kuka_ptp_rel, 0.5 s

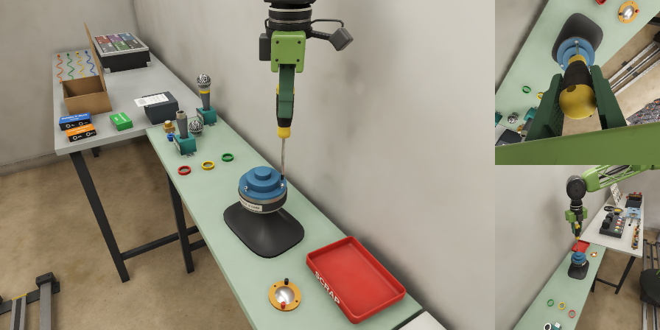R joints 9 42 67 0 71 -115, 992 -146 295, 0 0 -100, -96 -27 0, 32. Torso joints 578. Base. Camera 504 -286 530, 75 33 -57, 39 -92 -2

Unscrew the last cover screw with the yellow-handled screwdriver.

PTP_REL {A1 -0.30, A2 0.64, A3 -1.68, A4 0.10, A5 0.98, A6 42.82}
GRIP(0.0)
